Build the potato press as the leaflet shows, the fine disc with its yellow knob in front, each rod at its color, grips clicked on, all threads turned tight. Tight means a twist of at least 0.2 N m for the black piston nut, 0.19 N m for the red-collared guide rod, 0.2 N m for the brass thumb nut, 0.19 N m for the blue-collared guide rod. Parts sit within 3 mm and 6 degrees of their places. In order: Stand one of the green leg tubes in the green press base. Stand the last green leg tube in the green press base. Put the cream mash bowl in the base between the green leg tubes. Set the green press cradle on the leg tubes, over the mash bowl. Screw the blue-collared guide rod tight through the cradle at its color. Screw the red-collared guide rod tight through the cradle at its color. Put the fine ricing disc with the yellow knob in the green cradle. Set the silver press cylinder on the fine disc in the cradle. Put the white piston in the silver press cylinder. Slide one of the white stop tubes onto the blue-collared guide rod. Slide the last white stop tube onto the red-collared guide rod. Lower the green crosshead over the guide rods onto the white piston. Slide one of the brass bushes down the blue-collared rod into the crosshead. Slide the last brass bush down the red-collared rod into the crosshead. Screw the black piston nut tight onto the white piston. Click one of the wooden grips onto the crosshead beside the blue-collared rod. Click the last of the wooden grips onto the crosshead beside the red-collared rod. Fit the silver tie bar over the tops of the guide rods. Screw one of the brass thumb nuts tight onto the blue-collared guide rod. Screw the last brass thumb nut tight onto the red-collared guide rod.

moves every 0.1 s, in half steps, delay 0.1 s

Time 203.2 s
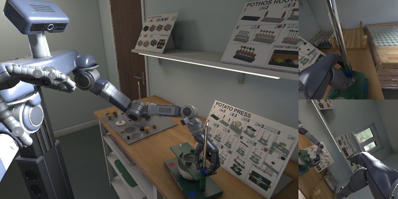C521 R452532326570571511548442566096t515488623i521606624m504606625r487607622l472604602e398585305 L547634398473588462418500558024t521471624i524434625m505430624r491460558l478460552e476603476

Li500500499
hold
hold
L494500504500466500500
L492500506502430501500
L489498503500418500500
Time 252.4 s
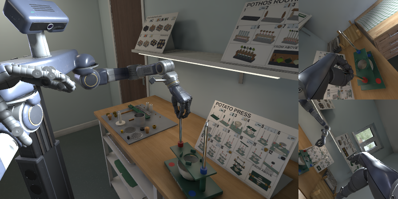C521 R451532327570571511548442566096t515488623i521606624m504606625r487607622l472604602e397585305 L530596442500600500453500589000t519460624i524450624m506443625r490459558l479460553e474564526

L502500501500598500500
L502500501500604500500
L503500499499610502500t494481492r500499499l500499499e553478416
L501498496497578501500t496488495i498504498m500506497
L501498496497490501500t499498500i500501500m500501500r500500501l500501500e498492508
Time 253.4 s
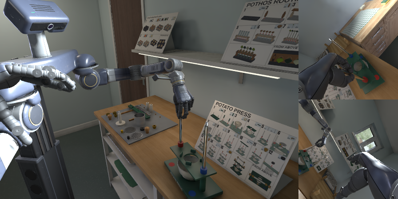C521 R452533327570571511548442566096t515488623i521606624m504606625r487607622l472604602e397585305 L530596442500600501456499590008t519465624i524446624m506439625r490459558l478459552e475560526

L496498499497414501500
Re499500502 L496498499497414501500e507490492
L498500499500414500500t496501501i500498501r500500502l501500502e525534470
L500500500500408500500t495498501i500501501m500504500r500501508l501502507e538548449
L499500502500396500500t496497500i500502501
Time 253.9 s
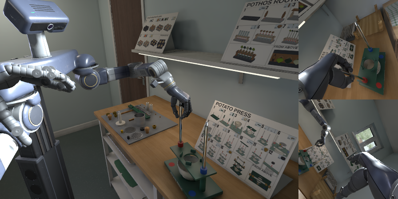C521 R452532326570571511548442566096t515488623i521606624m504606625r487607622l472604602e397585305 L530596442500600500407500536010t518466624i524443625m506439625r490459559l478460554e475558525

L499500502502388501500t498495500i500504500m500505500
L497500501502384501500t500499500i500505500m500499500e555470402
L496500499502436501500t501495499i499501500m500502499e528450446
L496500501502530501500t502487495i498504498m499507497r500499498l500499498
L496502505501592503500t502480492i498507496m499512495r500500497l501500497
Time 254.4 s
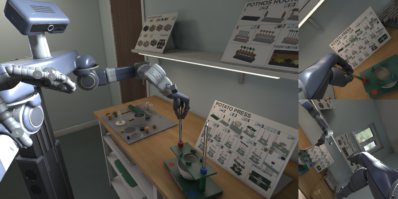C521 R452533326570571511548442566096t515488623i521606624m504606625r487607622l472604602e397585305 L531596441500600500404500471002t516462624i523448625m506441626r490460565l479461559e485554510

L493502508499608502500l501499497
L496500507500604500500t500482492i499506497m500512494r500500497l501499497
L499500504500596500500t498483493r500500497e461534548
L499500502497592501500t496483493m499512494r500500497l500500498
L499500502497590501500r500500497l500500498
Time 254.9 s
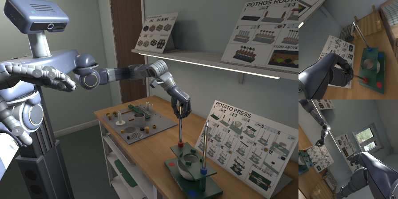C521 R452532326570571511548442566096t515488623i521606624m504606625r487607622l472604602e397585305 L530596442499600500421499561000t519459623i523449624m507443625r491460560l479460555e474563526

L499500504498590499500
L501500504498592499500m500510495r500499497l500499498
L503500503497598501500e530512459
L502500501499606502500t494483492
L502500501500612500500r499499499l500499499e552476424
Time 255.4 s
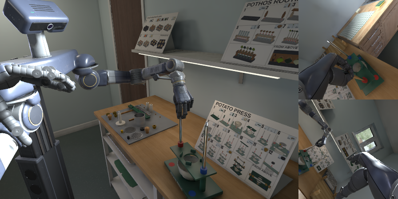C521 R451532327570571511548442566096t515488623i521606624m504606625r487607622l472604602e397585305 L530596442499600501499499600000t520459623i524449624m506444625r491459557l479459552e480568518

L503500499497610501500
L501498498497572501500
L501498496497528501500t492483493m500509496r500498499
hold
hold
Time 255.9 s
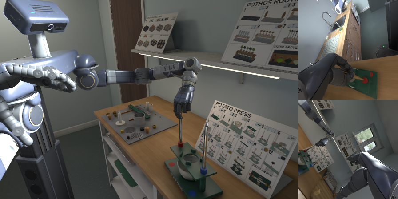C521 R452532327570571511548442566096t515488623i521606624m504606625r487607622l472604602e397585305 L530596443499600500551500586000t520459623i524449624m506443625r490457556l478458551e487563505

L499500496500452500500t495487495i498506498m500508497e479506544
L499500496500402500500t497495498i499502499m500503499
L501498496498390499500t500500499i500499500m499500500r500501500
L501498498498392499500t501501499i501497500m499499499e455500565
L501498498498400499500t501501499i501496500m500497499
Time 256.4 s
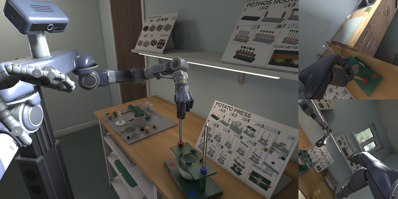C521 R451532327570571511548442566096t515488623i521606624m504606625r487607622l472604602e397585305 L530596442499600501476499597003t520463624i524448624m506442625r490458556l478458551e477565522

L499498497498410499500t500501499i500496500e476470534
L497498497498412499500m500498500
L496500499498410499500t500499500e508506490
L498498499500408500500t496502501i500498501m500500501r500500502l500501502e526556460
L500498500499402502500t495504501i500501501m500504500r500502510l501503509e538546441
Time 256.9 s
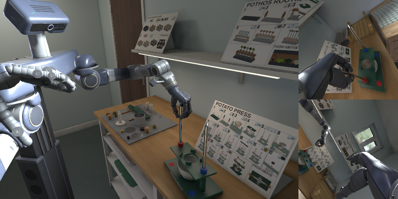C521 R452533326570571511548442566096t515488623i521606624m504606625r487607622l472604602e397585305 L530596442500600500415500553008t520464623i524444624m506439625r490458556l478458551e474562526

L499500502500394500500i500501501m500504500
L499500502502388501500i500503501m500505500
L497500501502384501500i500504500m500499500e553456410
L496500501502436501500i500505500m500499500e529436451
L496498501502528501500t500495499i499502499m500504498l500500499
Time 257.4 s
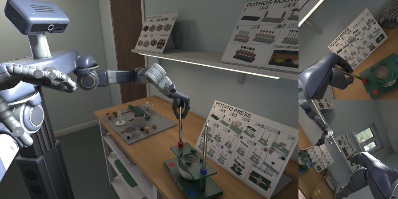C521 R452533326570571511548442566096t515488623i521606624m504606625r487607622l472604602e397585305 L531596441501600499409500458009t516468624i524448625m506440626r490460566l479461560e487559506

L494500504501588503500t501487497i499504498m499509497r500500497l500500498
L493502508499604502500t502480493i498506496m499512495l501500497
L494500506497604501500t501482493i498507497m499512495r500500497e453524567
L497500503500600500500t499483493m499513494r500500497l501500497e457488560
L497500501500594500500t498485494r500500497e466472546
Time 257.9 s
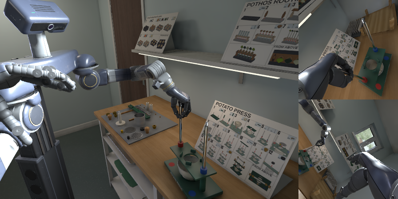C521 R452532327570571511548442566096t515488623i521606624m504606625r487607622l472604602e397585305 L530596442499600500407499537000t519460622i522451623m506443625r490460563l480461557e478562521

L499498504498588499500t497485494i499506497r500500497l500500497e482488522
L499498504497586501500t496484494i499507497m501512495r500500497
L499498504497588501500
L501500503497594501500r500499498l500499498e527528463
L499500502497598501500
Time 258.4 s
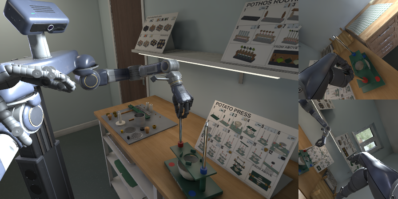C521 R452532327570571511548442566096t515488623i521606624m504606625r487607622l472604602e397585305 L530596442499600501475499597000t520461623i523451624m507444626r491460558l479461553e477564523

L499500502500606500500t494482492m499511494r499499498
L500500500500612500500t496483493l500499499e556482407
L500500500497554501500t497492497i499503499m499505498r500499500
L501500498499460502500t500501500i500499500m500500501r501500501l500500501
L498500499500406500500t499502500i500498500m500498500l500501501e457510572
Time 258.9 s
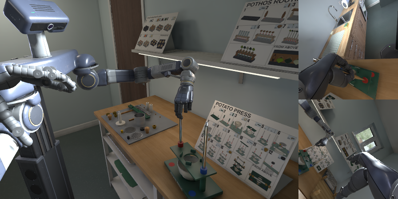C521 R452533326570571511548442566096t515488623i521606624m504606625r487607622l472604602e397585305 L530596442499600501525499597000t520462623i523451624m507444626r490459557l479460552e483564513

L498500499498396499500t499502500i500497500m500497500
L500498500498400499500t500503500i500496500m500496499
L500498500500406500500e470474541
L498498499500412500500i500497500
L496500499498414499500t500499500e496480507
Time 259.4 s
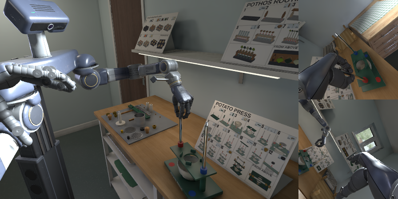C521 R452532326570571511548442566096t515488623i521606624m504606625r487607622l472604602e397585305 L530596442500600501438499578009t520467624i523446624m507439625r491459558l478460553e474559527

L496500501498412499500t499499500i500496500m500499500r500500501l501500501e515520480
L497498501500410500500t495498501i500500502m499505500r499501508l501500507e532552454
L500498500500400500500t495497501e545538433
L500500500499392502500i500503501m500506500l500500505
L500500500502386501500t499495500i500506499m500500499
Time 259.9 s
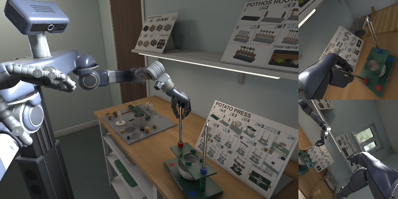C521 R452532327570571511548442566096t515488623i521606624m504606625r487607622l472604602e397585305 L530596442500600499400500498007t515465625i523445626m506442626r490460565l479461559e482565515

L497500501502394501500t501492497i499505498m500505497e546444416
L496498501502472501500t502483494i498507497m499509496r500500497l500500497e513434487
L497498503502562501500t503478491i498508496m499514494e472470558
L494500506499602502500t502483493i499506497m499513494r500500497l501500497
L496500507498608499500t500485494i499504498r500500497l501499498
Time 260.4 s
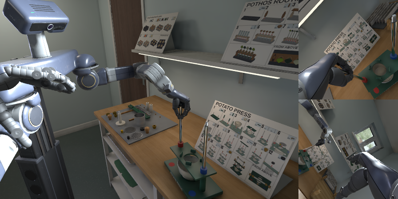C521 R452532326570571511548442566096t515488623i521606624m504606625r487607622l472604602e397585305 L530596441499600500401499489000t517460624i522451623m506442626r490460563l479461557e484556512

L497498503498600499500t499484494i499505498l501499498e454502565
Re503500497 L497498501500592500500t498482492i498507497m500513493r500500497l500500498e463466549
Re505500497 L499498502500588500500m500513494r500500497l500500498e475480530
L499498502498586499500l500500498
L499498502497584501500t498481492r500499498l500499498
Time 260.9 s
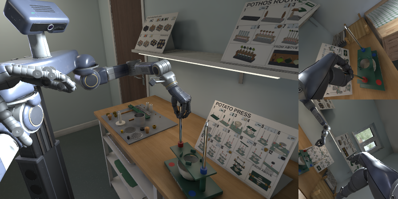C521 R452532326570571511548442566096t515488623i521606624m504606625r487607622l472604602e398585305 L530596442500600501436499577000t518461624i523451624m507443625r490460559l479460553e473557528

L499498502497588501500e522536471
L502498501497596501500
L502498501500600500500t497481492r500499499l500499499
L500498500500608500500e555494417
L501498498499598502500t497485494i499505498m499509496
